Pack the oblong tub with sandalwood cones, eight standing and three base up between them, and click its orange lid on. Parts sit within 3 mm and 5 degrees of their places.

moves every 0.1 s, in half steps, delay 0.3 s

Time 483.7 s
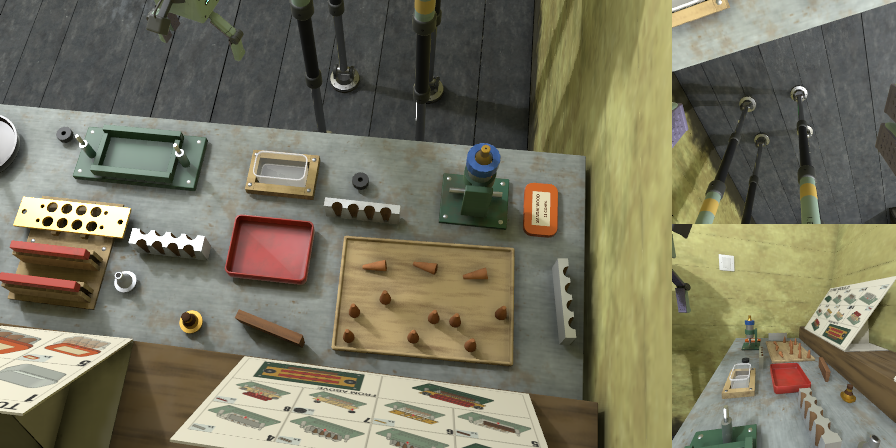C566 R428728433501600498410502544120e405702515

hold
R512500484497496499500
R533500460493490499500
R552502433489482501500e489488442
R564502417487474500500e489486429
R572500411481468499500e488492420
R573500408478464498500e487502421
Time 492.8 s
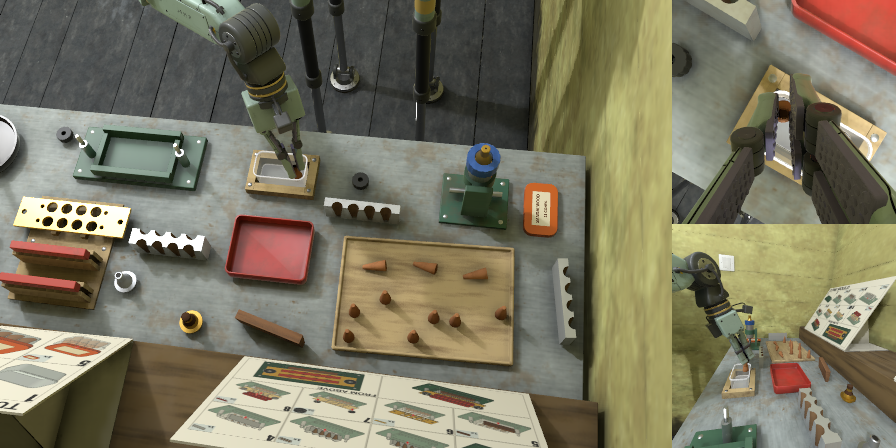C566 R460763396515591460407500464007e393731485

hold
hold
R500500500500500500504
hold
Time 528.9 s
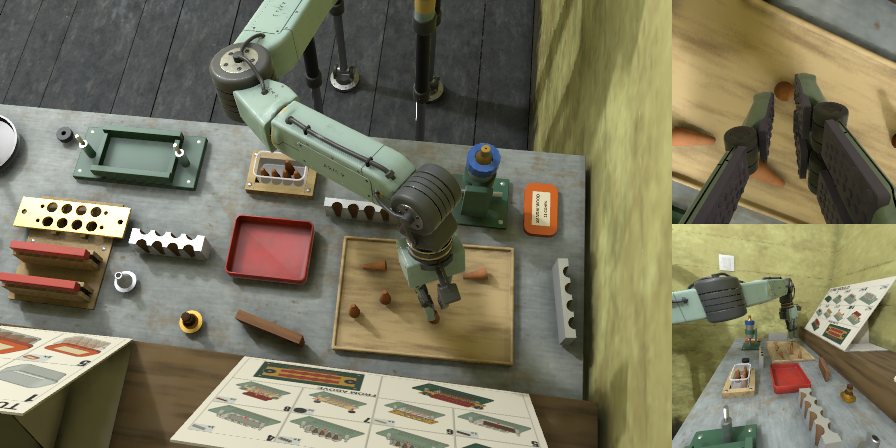C566 R516762331508596475404500472016e448721408

R500500500
hold
R500500500500500500490
hold
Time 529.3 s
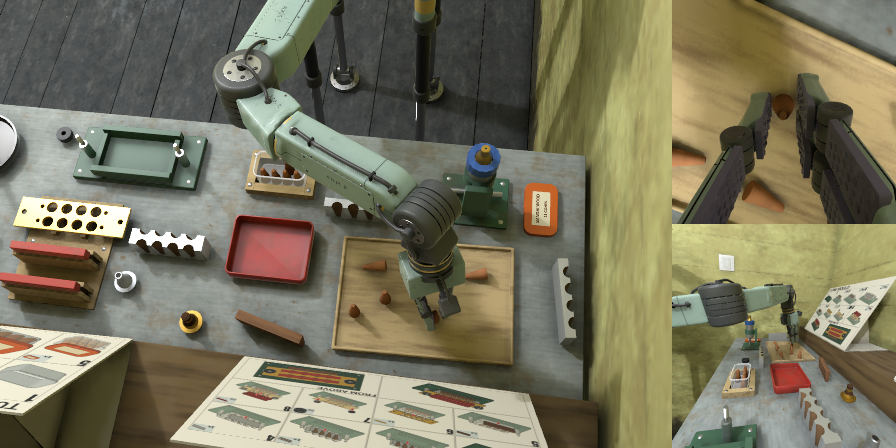C566 R517767329508596475404500472017e448723407

hold
hold
R498494501
R497466504
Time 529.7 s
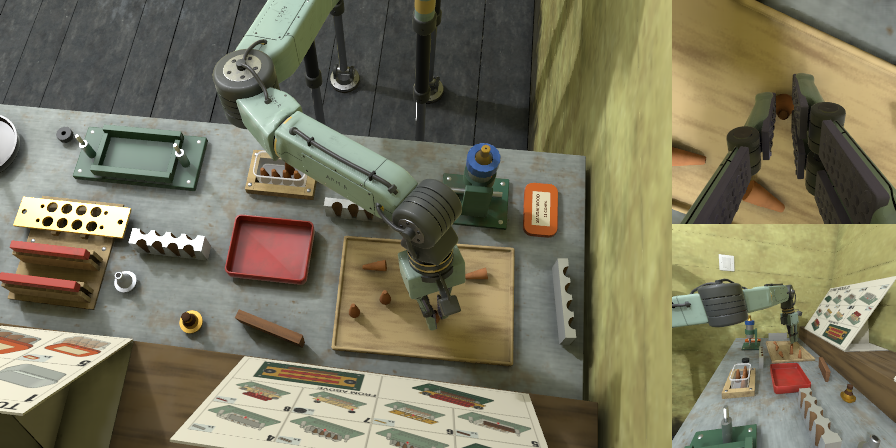C566 R517767329508596475404500472008e448723407

R493436508
R475426529e474462523
R452440554500498500500e445466537
R433468570e420484550
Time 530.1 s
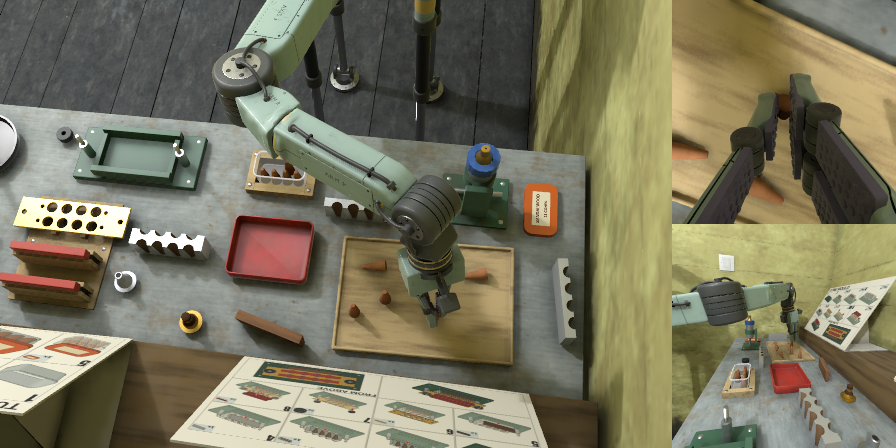C566 R516763330508596474404500472007e448722407

R428490580500498500500e411498558
R425504584502496499500e408508566
R423504585e415510569
R421506586503496501500e419512573
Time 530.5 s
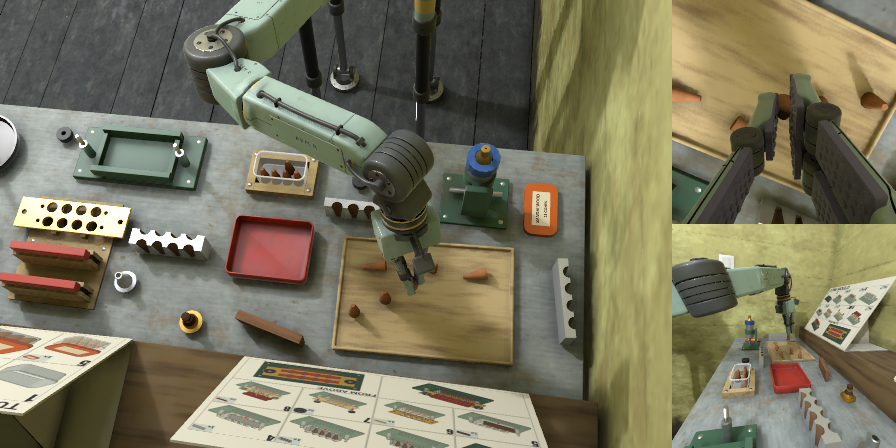C566 R506753341508596474404500471007e438716414

R423506585e426514577
R423504585503498501500e429518582
R423504585503498501500e435520585
R424506587503496501500e439522592
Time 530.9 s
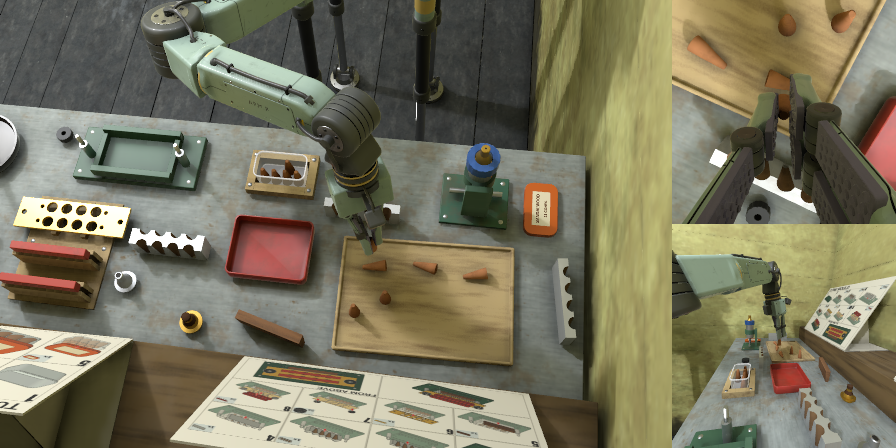C566 R490753358509596474405500468007e420718428

R426506586e445524596
R425504584502496499500e451528599
R423504585e455532606
R425506584e465536603
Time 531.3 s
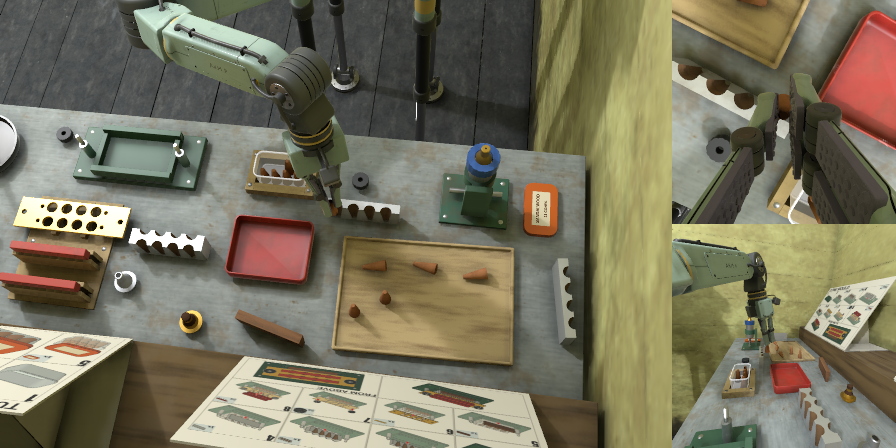C566 R475754376509596474406499466007e406722446

R429504579503498501500e474532598
R441504566e482528585
R454504550e490522565
R474502528
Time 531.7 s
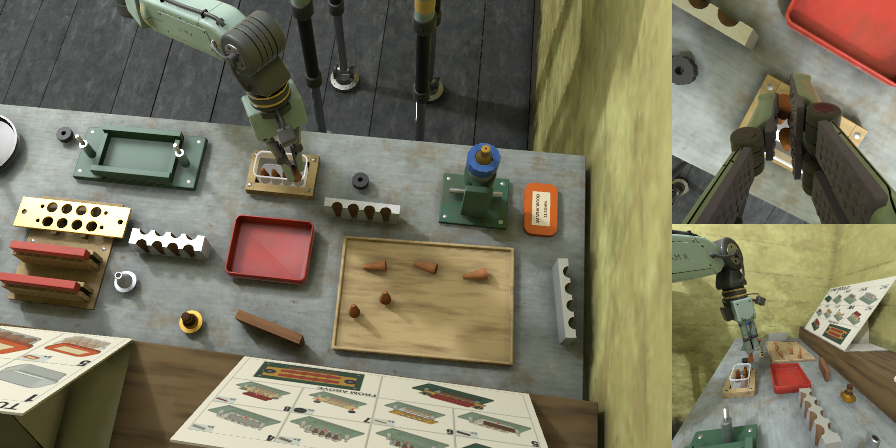C566 R459755393510596474406500465007e396728467

hold
hold
hold
R500520500
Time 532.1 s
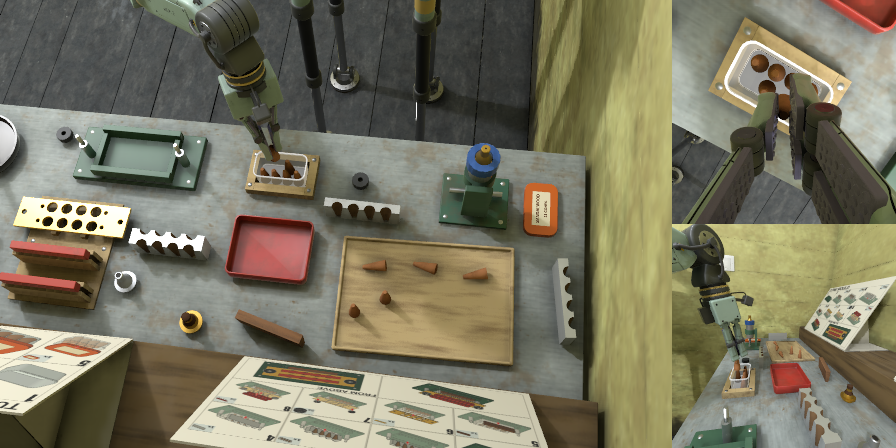C566 R451755402510596475407500464007e393733481

R500538500
R500548500
R500546500e499526510
R501538502e496520509
